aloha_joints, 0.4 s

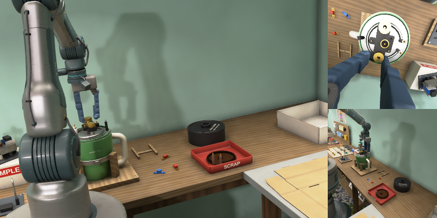R joints -10 14 114 0 53 -14, 479 78 214, -1 0 -100, -40 92 0, 32. Torso joints 171. Camera -866 -457 681, 93 17 -31, 15 -98 -10
[-0.172, 0.240, 1.990, 0.000, 0.919, -0.237, 0.36, 0.171]

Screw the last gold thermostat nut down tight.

[-0.169, 0.233, 2.000, 0.002, 0.916, -0.478, 0.36, 0.171]
